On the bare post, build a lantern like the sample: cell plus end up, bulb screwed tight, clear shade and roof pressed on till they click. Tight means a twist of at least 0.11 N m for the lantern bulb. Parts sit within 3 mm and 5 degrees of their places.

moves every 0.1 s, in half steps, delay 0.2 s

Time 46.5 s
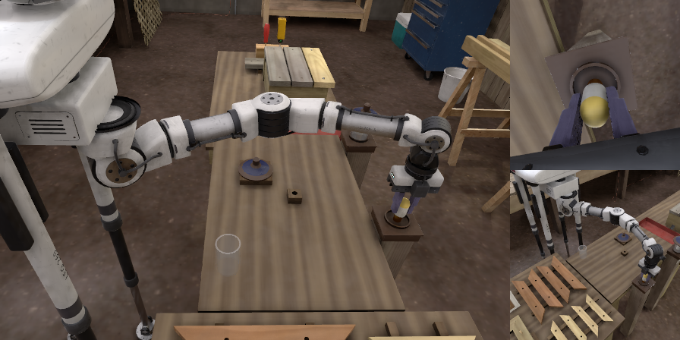C539 R604658412500600500600500491028e517605434

R500500500500616500500
R500500500497616500500e498498501
R499500498497616500500
R499500498498616501500
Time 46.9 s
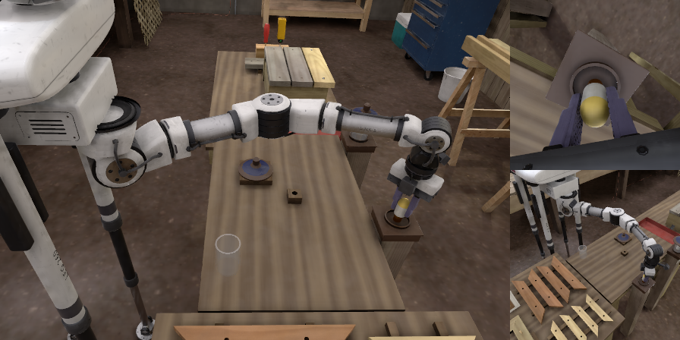C539 R604658412500600500562500422028e517606434

R500502497500616500500
R502502499500618500500e499500498
R500500500497618500500
R500500500498616501500
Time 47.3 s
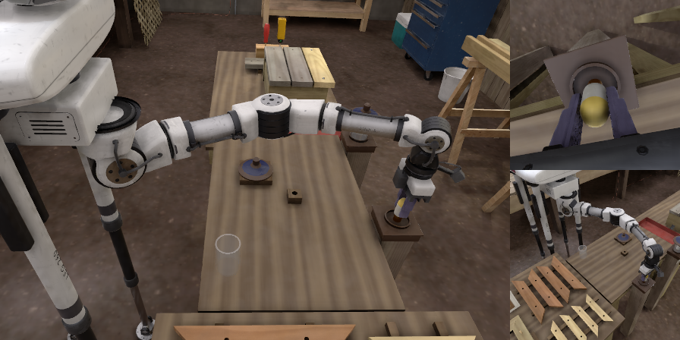C539 R604658412500600500487500401028e517606434

R499502498498616501500e502502499
R499502498500616500500
R499502498497618500500
R500502500498618501500e499500498
